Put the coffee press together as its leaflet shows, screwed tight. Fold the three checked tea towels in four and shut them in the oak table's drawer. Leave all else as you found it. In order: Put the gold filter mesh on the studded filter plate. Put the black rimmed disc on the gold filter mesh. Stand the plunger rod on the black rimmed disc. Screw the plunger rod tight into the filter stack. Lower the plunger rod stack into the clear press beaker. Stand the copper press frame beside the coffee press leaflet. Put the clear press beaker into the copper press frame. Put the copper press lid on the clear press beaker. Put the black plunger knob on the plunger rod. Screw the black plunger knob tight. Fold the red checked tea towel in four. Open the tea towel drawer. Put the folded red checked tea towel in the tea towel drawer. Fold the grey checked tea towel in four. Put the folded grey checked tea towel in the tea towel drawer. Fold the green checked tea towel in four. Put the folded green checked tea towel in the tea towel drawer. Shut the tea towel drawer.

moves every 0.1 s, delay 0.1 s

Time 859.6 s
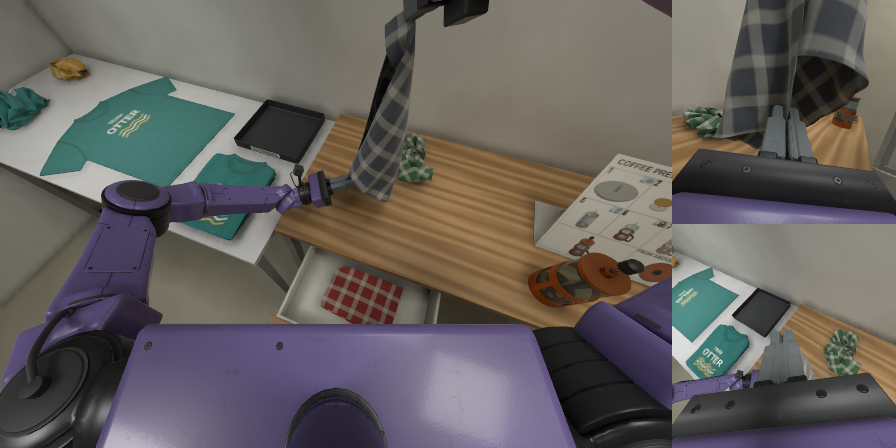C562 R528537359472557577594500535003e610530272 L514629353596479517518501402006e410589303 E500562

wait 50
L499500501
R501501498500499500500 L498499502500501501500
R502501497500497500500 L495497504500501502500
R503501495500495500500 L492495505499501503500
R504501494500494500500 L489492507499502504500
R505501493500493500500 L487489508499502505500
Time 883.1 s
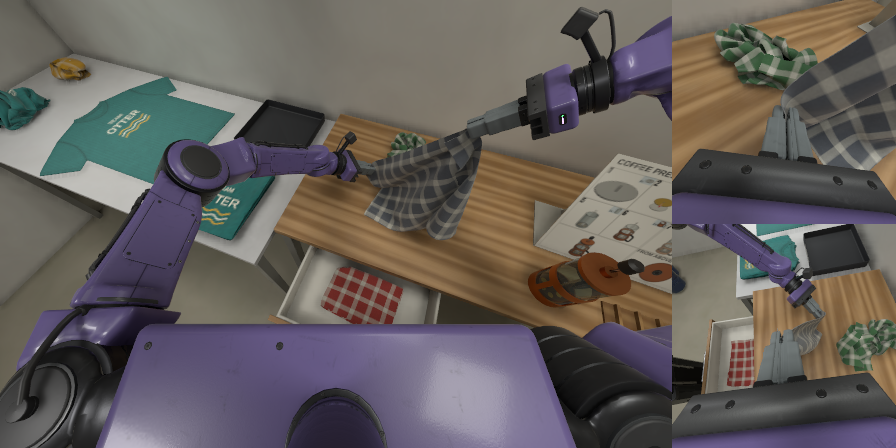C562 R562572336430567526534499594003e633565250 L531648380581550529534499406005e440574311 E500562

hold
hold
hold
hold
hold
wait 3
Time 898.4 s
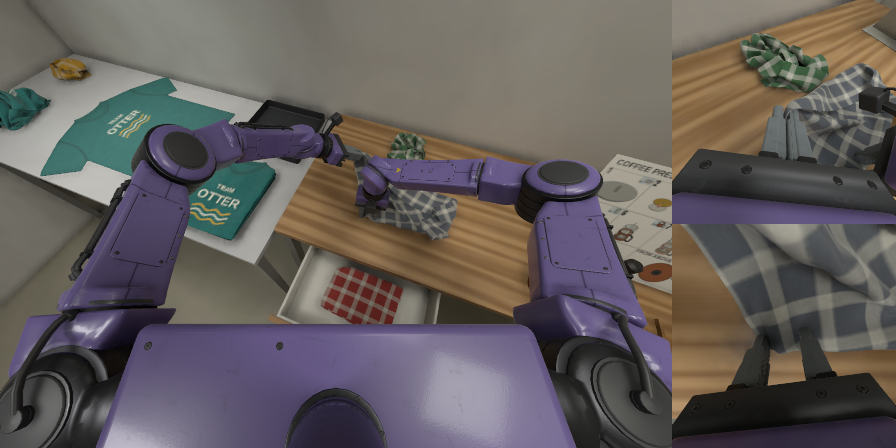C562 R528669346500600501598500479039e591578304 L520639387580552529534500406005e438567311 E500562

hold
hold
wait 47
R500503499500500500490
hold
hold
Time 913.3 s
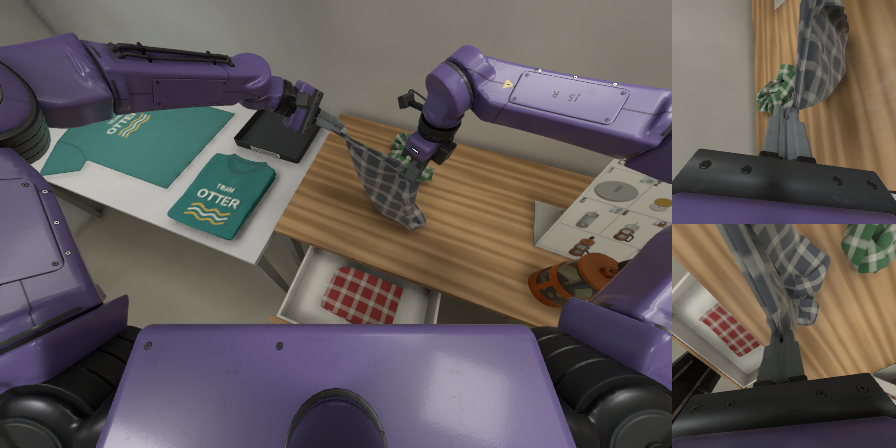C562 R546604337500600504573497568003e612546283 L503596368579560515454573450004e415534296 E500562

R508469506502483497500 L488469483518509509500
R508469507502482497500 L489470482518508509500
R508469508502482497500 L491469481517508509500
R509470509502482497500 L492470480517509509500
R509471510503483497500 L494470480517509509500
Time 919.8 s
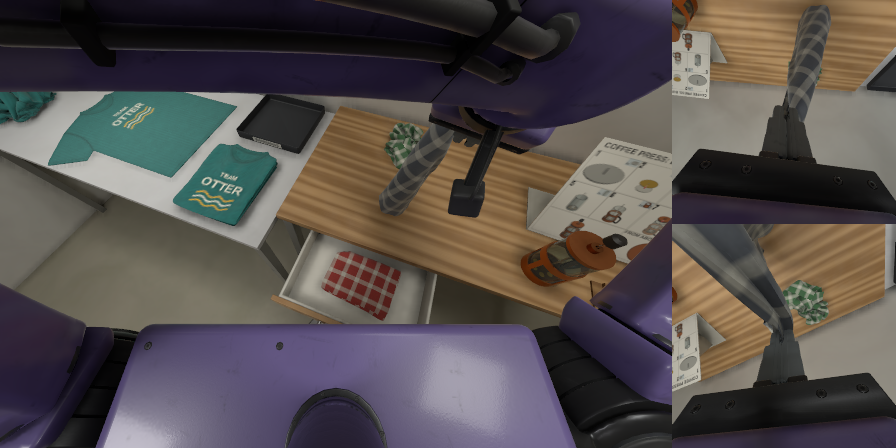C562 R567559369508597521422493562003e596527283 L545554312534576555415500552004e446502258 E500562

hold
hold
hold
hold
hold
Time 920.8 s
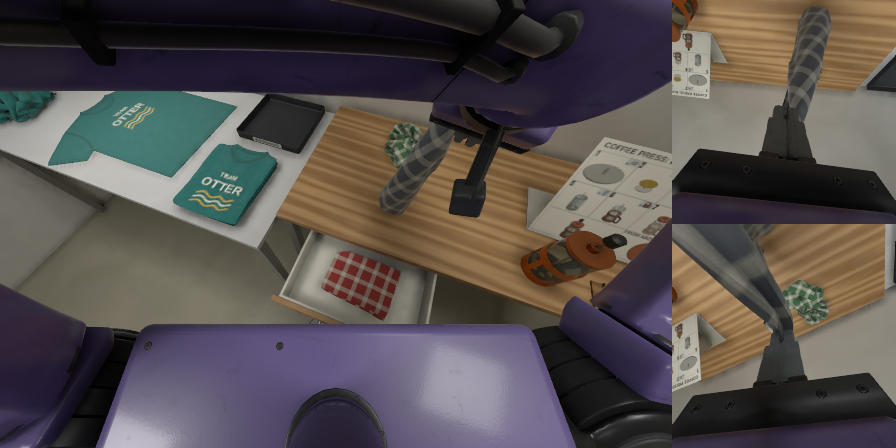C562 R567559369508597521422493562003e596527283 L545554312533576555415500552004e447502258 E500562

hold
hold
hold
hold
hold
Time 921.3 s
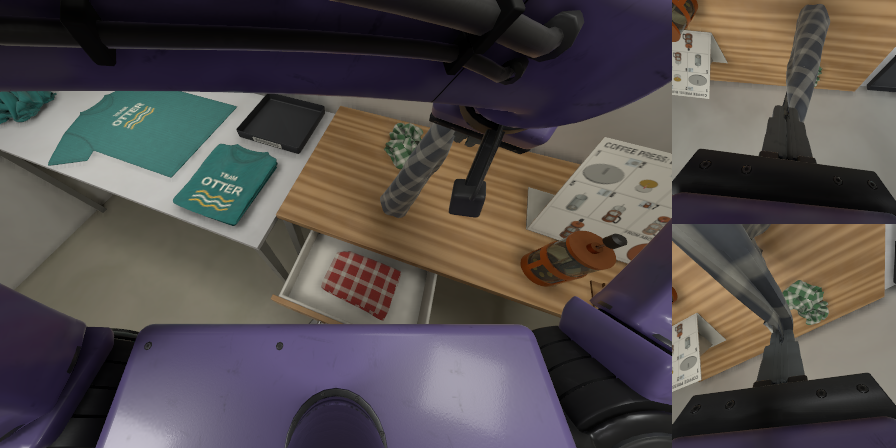C562 R567559369508597521422493562003e596527283 L545554312533576555415500552004e447502258 E500562

R501502500 L499500499e497501503
R500502498 L499500500e497502507
R499501497 Le496502509
R498501497 L500499501
hold
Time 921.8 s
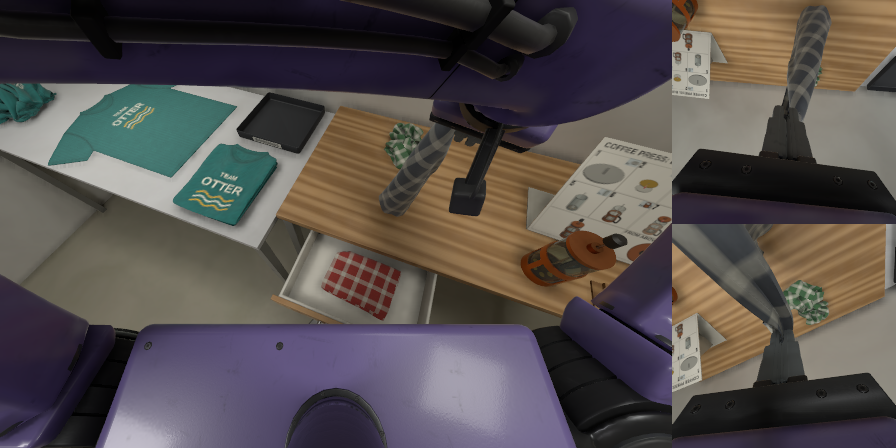C562 R566559368509597521422493562003e597527283 L545554312534576555415500552004e446503260 E500562

hold
R500501499
hold
hold
hold
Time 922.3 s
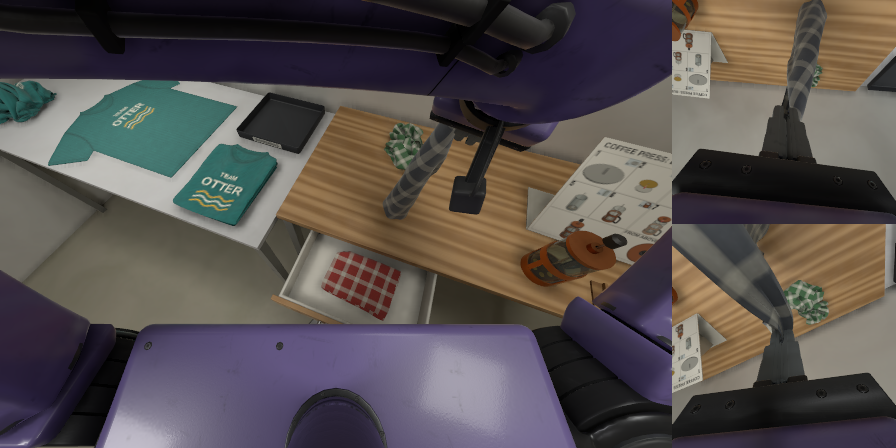C562 R566560367509597522422493563003e597527282 L545554312534576555415500552004e446503260 E500562

hold
hold
hold
hold
hold
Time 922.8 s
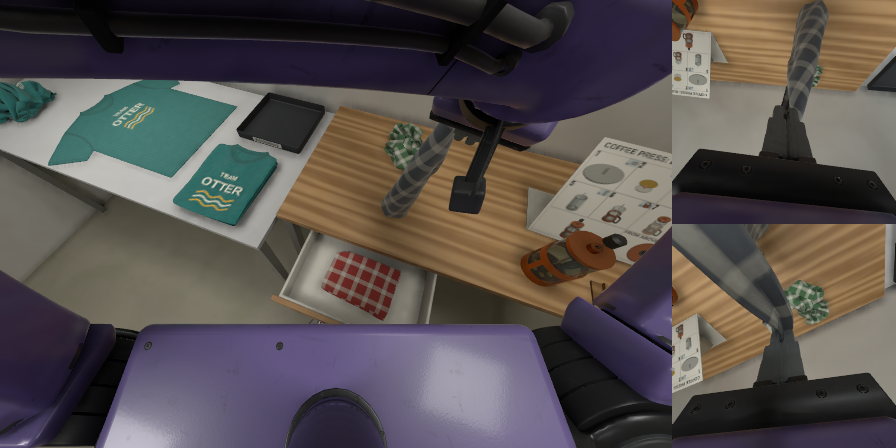C562 R566560367509597522423493563003e597527282 L545554312534576555415500552004e446503260 E500562

hold
hold
hold
hold
hold
hold
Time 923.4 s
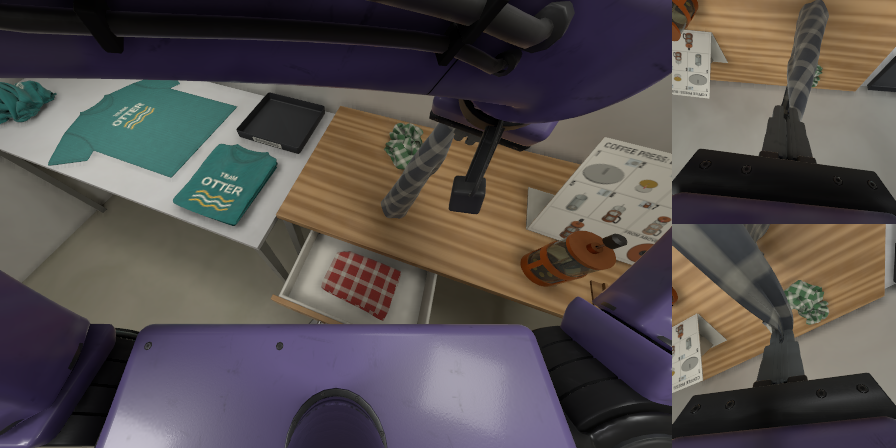C562 R566560367509597522423493563003e597527282 L545554312534576555415500552004e446503260 E500562

hold
L500501499500499499500e498502505
L500501499499498498500e497502507
L500501499498496497500e498503508
L500500500497494496500e499502506
L501500500496492494500e499502507
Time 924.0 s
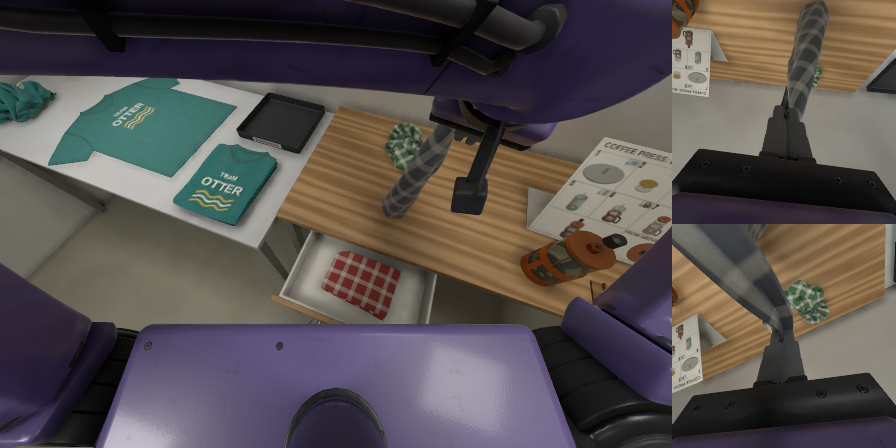C562 R566559367509597522423493563003e597527282 L545554312534576555414502551004e445503262 E500562

L501500499496489492500e499503508
L502500499495487490500e499503509
L502500499494486489500e500504508
L502500500493485489500e500503508
L501500500492484488500e500504508
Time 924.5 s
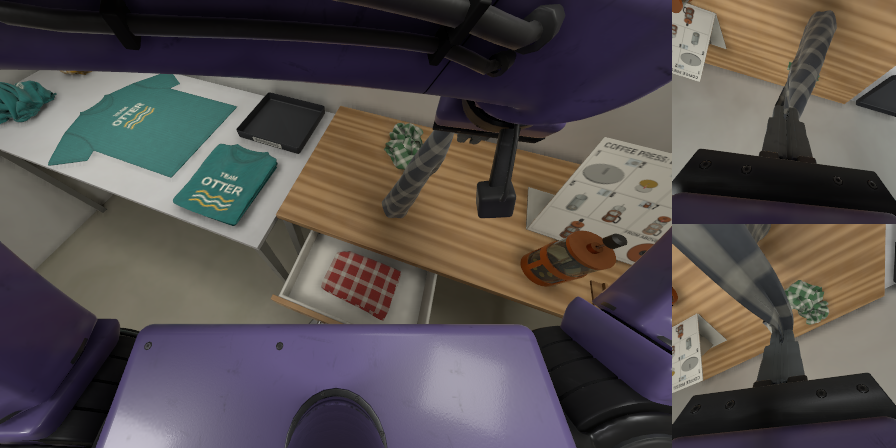C562 R566560367509597522423493563003e597527282 L546554312534576555408516535004e445505266 E500562

L502500499492483488500e500504511
L502500499492482487500e501503507
L502500499492482487500e502502504
L502500499493482487500e502502504
L502500499493483487500
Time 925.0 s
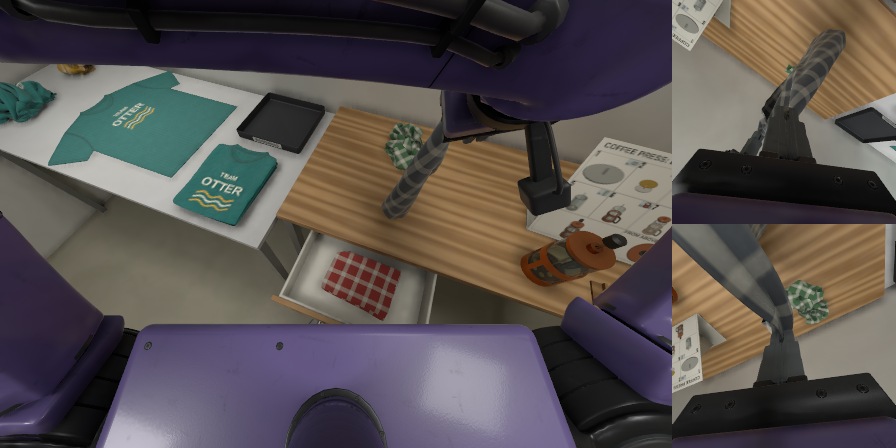C562 R566560367509597522423493563003e598527282 L547554312534576555407536508004e445506269 E500562

L502500499492483487500
L502500500492482487500
L502499500492482488500e505497491
L502499499492482488500
L502500499492483488500
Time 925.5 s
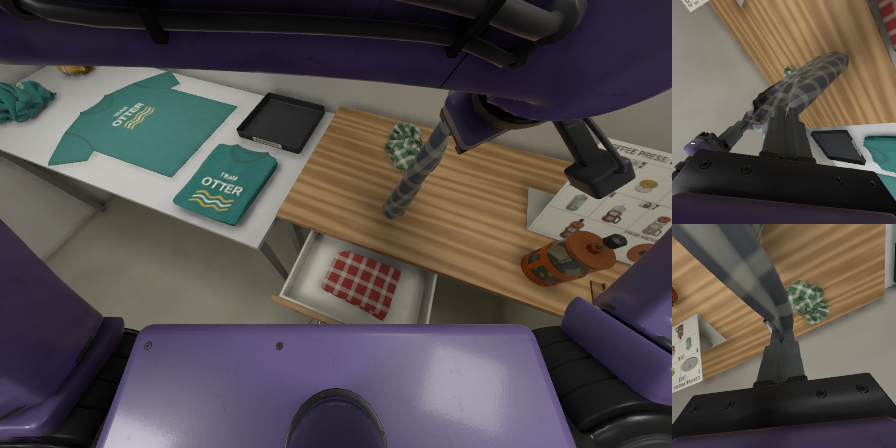C562 R566560367509597522423493563003e598527282 L548553312534576555417552479004e447505267 E500562

L502500499492483487500
L502500499493483487500
L501499499493483488500
L501499499493484489500e505498492
L501499499493485490500
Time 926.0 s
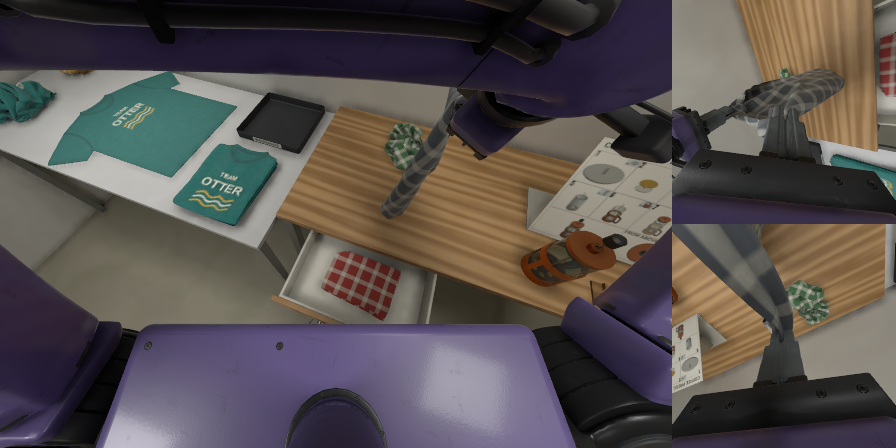C562 R566560367509597522423493563003e597527282 L549553312534576555437562454004e448504263 E500562

L502500499494487491500
L501500499495489492500
L501500499496491494500
L500500499497493495500
hold
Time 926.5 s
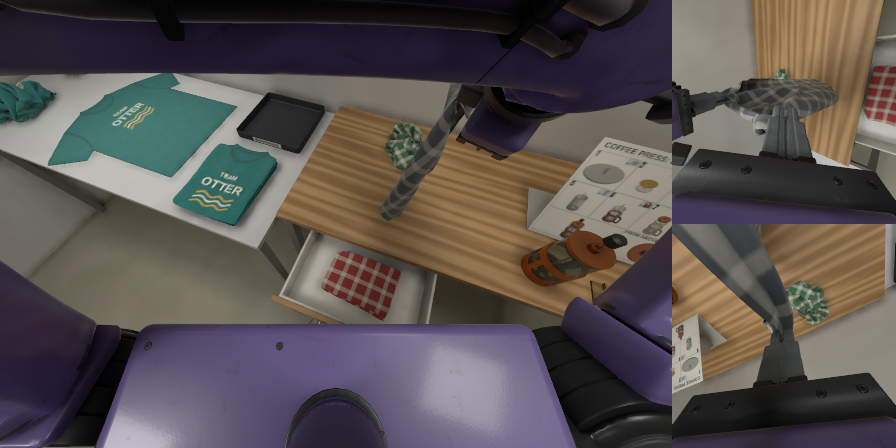C562 R566559367509597521423493563003e597527282 L549552312534576555456564438004e450503260 E500562

hold
hold
L499501498500500500500
hold
hold
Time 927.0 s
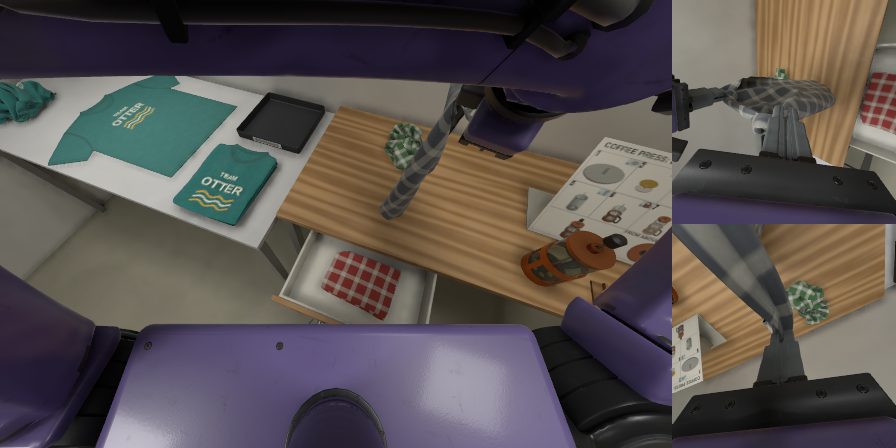C562 R566559367509597521423493563003e597527282 L550552312534576555460565435004e450503259 E500562

hold
hold
hold
hold
hold
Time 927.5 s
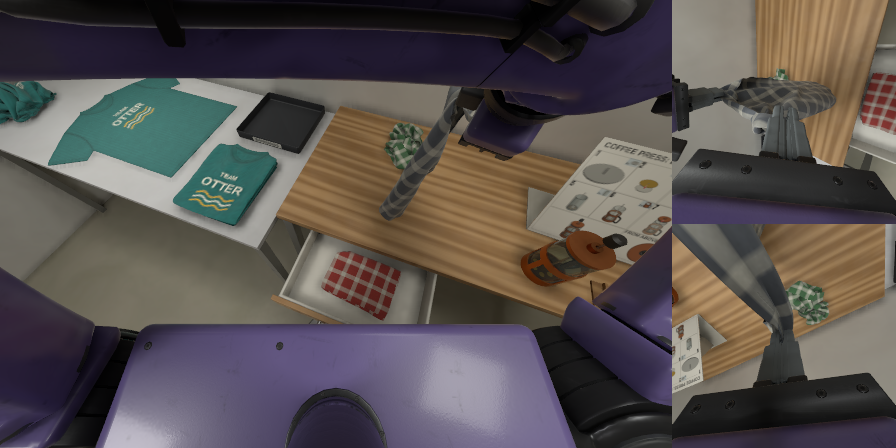C562 R566559367509597521423493563003e597527282 L550552312534576555460565435004e450503259 E500562

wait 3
R501499502501500498500 L500501501501501501500
R501498502503500496500 L500502504502503503500
R502494503506500493500 L500505510504506504500
R503492504508501491500 L500508515506509506500e500504514
R503489504510501489500 L501511519507512507500
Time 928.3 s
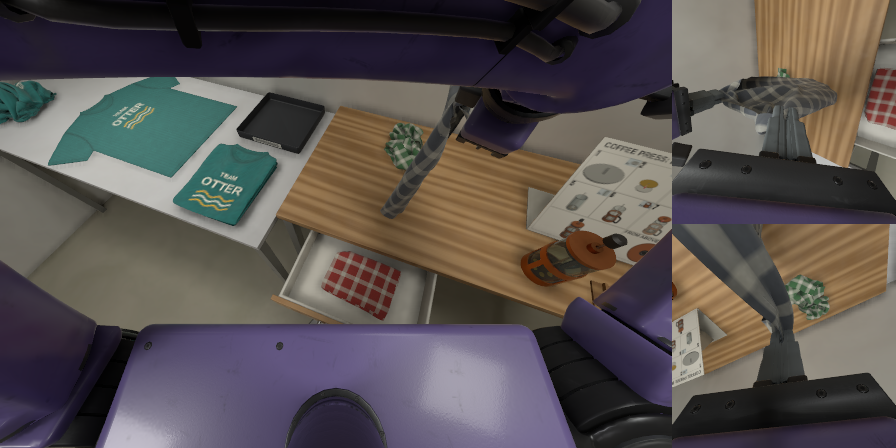C562 R567558368513596525422494563003e597526282 L550553314534576556456565439004e451503260 E500562

R503487504511501487500 L502514522509514508500
R504486504512501486500 L502517524509515508500
R504485504512502486500 L502520525510515509500
R504485504512501486500 L501521525510515509500
R503484505513501486500 L502522525510514508500e501510520
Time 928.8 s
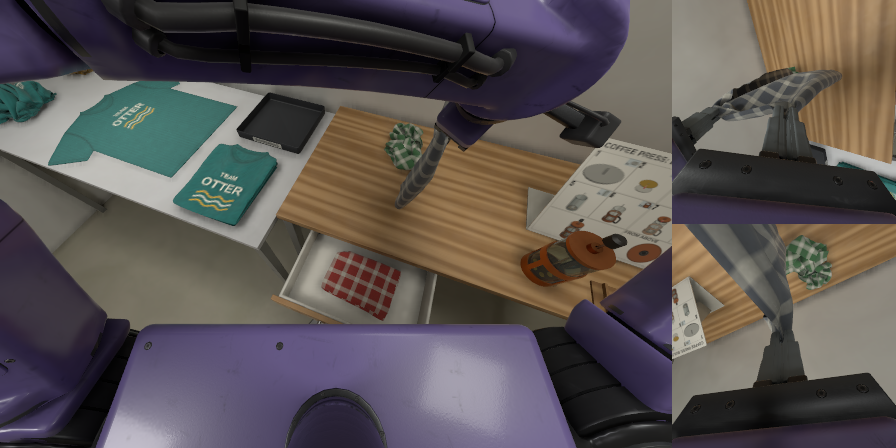C562 R568552370532586540423499564003e596522279 L551560324537573558437565459004e451506267 E500562

R504484505513500487500 L502524525510514507500
R503483505514500488500 L502526525511514506500
R503484504514500488500 L502530525512514505500
R503483503514500488500 L502533524512513504500
R502484503513500489500 L502534522511512504500e508509511
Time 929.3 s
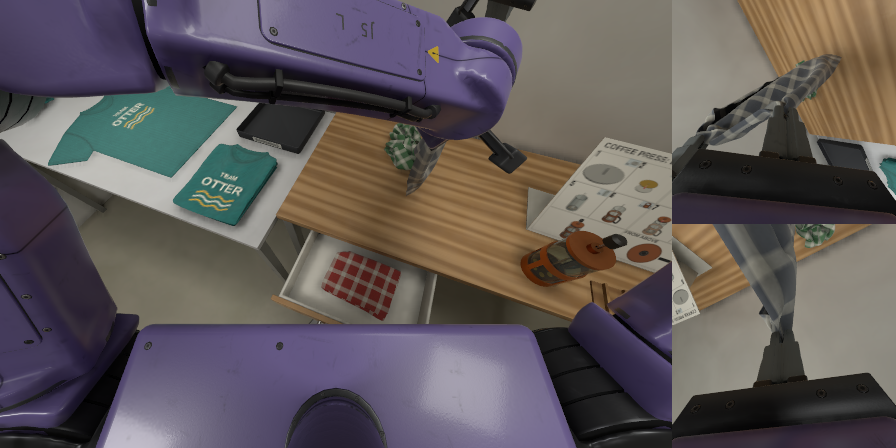C562 R570545372547569555423500564003e595519275 L552571335543567561424563484004e452510275 E500562

R502485503512500490500 L502531520510511504500e508510511
R501490503509500492500 L501525516507508503500
R501493502506500494500 L501519511505506502540
R500496501503500497500 L500510505503503501540
L500505501501501500540
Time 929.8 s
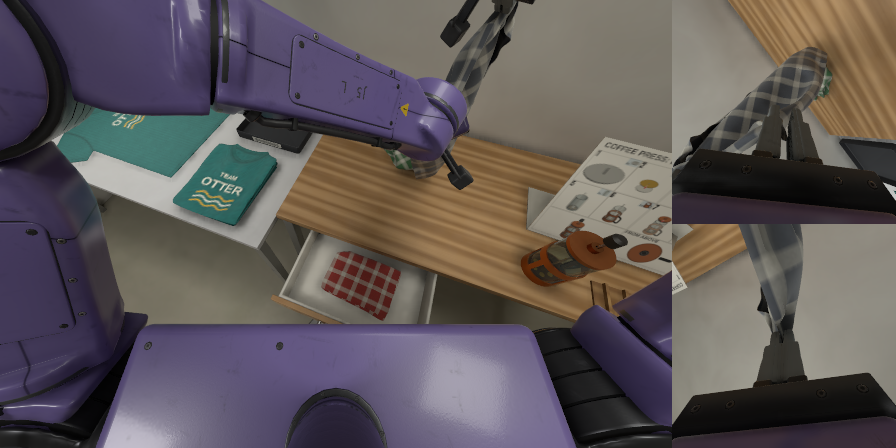C562 R571539373555554564424501564003e594517273 L553582342548562562420560502028e455514279 E500562

L500501500500500500512
L499501499500500500500
L494499494502501500500
L488497486505501500500
L482495479507502500500e482487487
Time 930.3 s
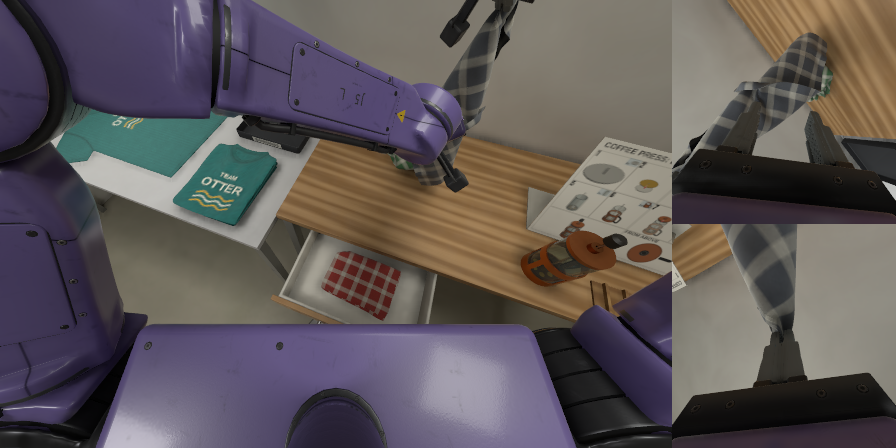C562 R571539373555553565424501565003e594517273 L551582342548561563420560503056e455513278 E500562

L479494474508503500500e472492497
L479494475507503499500e465498507
L481495479506503499500e469501508
L488497488e480502506
L495499494502501500500e490501504
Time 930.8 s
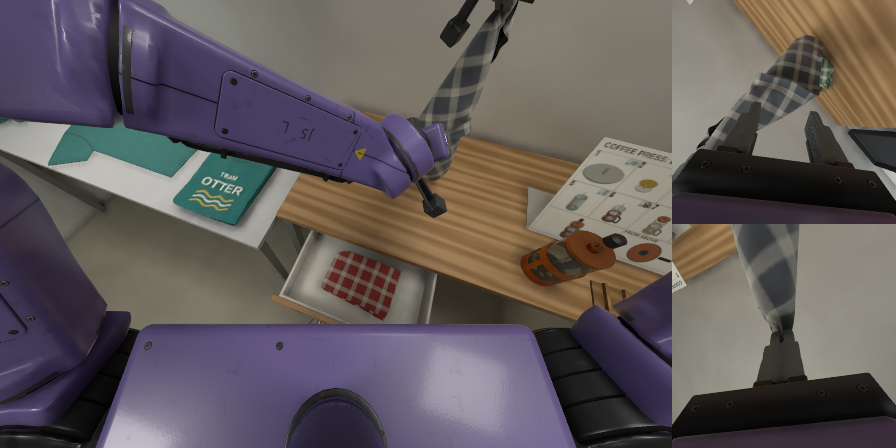C562 R571539373555553565424501564003e594517273 L543579332552554567421560513056e445510276 E500562

hold
hold
hold
hold
R499501500
